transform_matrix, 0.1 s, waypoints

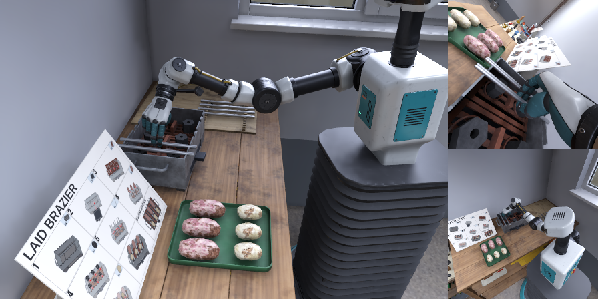R 717 -91 936, 21 16 -97, 23 95 21, 7, tips 16 36 124, 24 58 125, 7 58 125, -10 42 56, -22 42 51. Base. Camera 638 867 1561, -12 -82 -57, -99 12 3
matrix: -0.952 0.229 0.205 0.717 0.264 0.951 0.163 -0.091 -0.158 0.209 -0.965 0.936; gripper: 0.007; thumb: 0.016 0.036 0.124; index: 0.024 0.058 0.125; middle: 0.007 0.058 0.125; ring: -0.010 0.042 0.056; little: -0.022 0.042 0.051
base: 0.000 0.000 0.000

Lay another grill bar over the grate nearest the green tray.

matrix: -0.951 0.231 0.203 0.717 0.265 0.950 0.162 -0.091 -0.156 0.208 -0.966 0.934; gripper: 0.000; thumb: 0.016 0.039 0.123; index: 0.023 0.056 0.125; middle: 0.006 0.056 0.124; ring: -0.011 0.043 0.055; little: -0.021 0.041 0.051
